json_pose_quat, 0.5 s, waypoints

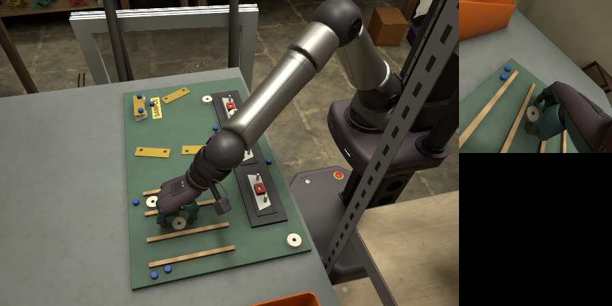R 673 243 31, 0 0 -100, 100 0 0, 22, tips 15 21 125, 15 73 125, 7 43 74, -10 40 66, -21 39 59. Base. Camera 655 669 737, -15 -65 -75, -97 23 1
{"arm": {"position": [0.673, 0.243, 0.031], "rotation": [0.002, 0.707, 0.708, 0.000], "gripper": 0.022, "thumb": [0.015, 0.021, 0.125], "index": [0.015, 0.073, 0.125], "middle": [0.007, 0.043, 0.074], "ring": [-0.010, 0.040, 0.066], "little": [-0.021, 0.039, 0.059]}, "base": [0.000, 0.000, 0.000]}

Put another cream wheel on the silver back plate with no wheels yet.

{"arm": {"position": [0.672, 0.243, 0.030], "gripper": 0.000, "thumb": [0.015, 0.028, 0.125], "index": [0.015, 0.067, 0.125], "middle": [0.007, 0.044, 0.073], "ring": [-0.011, 0.040, 0.066]}}
